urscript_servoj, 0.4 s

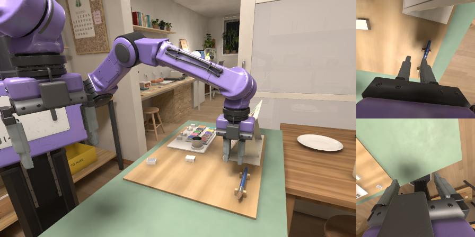R joints 135 12 62 81 104 103 -156, 489 -15 230, 0 0 -100, 0 -100 0, 94. L joints 126 3 -18 61 36 -79 -68, 624 362 83, -1 0 -100, 95 30 -1, 27. Torso joints 674. Base. Camera 846 -93 371, -66 69 -31, 73 68 -5
servoj([2.3648, 0.2071, 1.0852, 1.4127, 1.8187, 1.7909, -2.7275]) # right
rq_move(0) # right
servoj([2.2008, 0.0442, -0.3103, 1.0631, 0.6311, -1.3850, -1.1879]) # left
rq_move(182) # left
set_torso([0.674])
set_base([0.000, 0.000, 0.0000])

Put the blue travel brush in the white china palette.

servoj([2.3653, 0.2084, 1.0852, 1.4140, 1.8191, 1.7916, -2.7278]) # right
servoj([2.0034, 0.0765, -0.2667, 0.7759, 0.6526, -1.4782, -1.1057]) # left
set_base([0.000, 0.000, -0.0001])
